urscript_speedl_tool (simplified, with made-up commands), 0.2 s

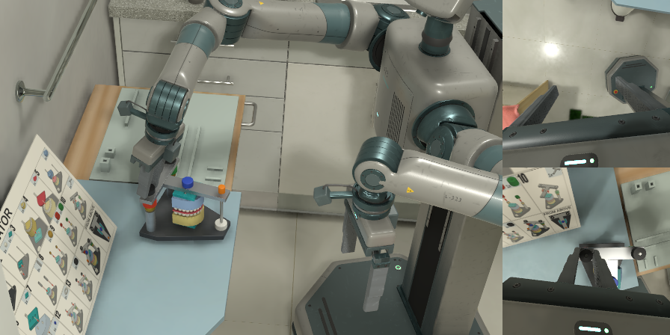R -192 1172 1293, -22 97 11, 47 0 88, 29. L 224 1065 953, 0 100 0, -19 0 98, 128. Base. Camera 1319, 2 65 76, 100 -3 0

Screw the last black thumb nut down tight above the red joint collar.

right: speedl(in_tool([-0.002, 0.002, 0.001, 0.00, 0.00, 0.00]), a=5)
right: rq_move(253)
left: speedl(in_tool([0.000, 0.000, 0.000, 0.00, 0.00, 0.00]), a=5)
left: rq_move(0)
set_base([0.000, 0.000, 0.00])
